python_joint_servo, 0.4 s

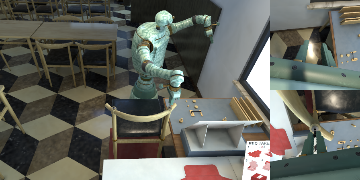R joints 104 61 -72 43 127 -139 -8, 493 -618 1114, 0 -1 -100, -66 75 -1, 9. L joints 121 48 -83 108 127 -125 -63, 518 245 1225, 49 13 -86, 27 -96 1, 32. Torso joints 329. Base. Camera 725 -1536 1976, -37 67 -65, 85 52 5
right.servo_j([1.818, 1.056, -1.262, 0.754, 2.222, -2.419, -0.140])
right.gripper.move(0.009)
left.servo_j([2.114, 0.830, -1.449, 1.879, 2.214, -2.174, -1.107])
left.gripper.move(0.032)
torso.move(0.329)
base.move(0.000, 0.000, 0.000)

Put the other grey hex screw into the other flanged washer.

right.servo_j([1.793, 1.064, -1.256, 0.771, 2.207, -2.387, -0.152])
right.gripper.move(0.000)
